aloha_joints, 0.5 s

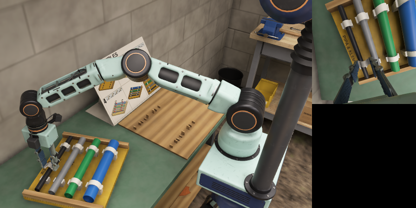R joints -9 72 45 53 -46 69 -57, 621 305 93, 0 0 -100, -97 -24 0, 38. Torso joints 432. Base. Camera -70 749 943, 38 -69 -61, -87 -50 2
[-0.157, 1.259, 0.789, 0.928, -0.806, 1.211, -1.001, 0.27, 0.432, 0.000, 0.000, 0.000]

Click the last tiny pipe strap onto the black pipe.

[-0.249, 1.342, 0.782, 0.776, -0.819, 1.235, -1.081, 0.21, 0.432, 0.000, 0.000, 0.000]
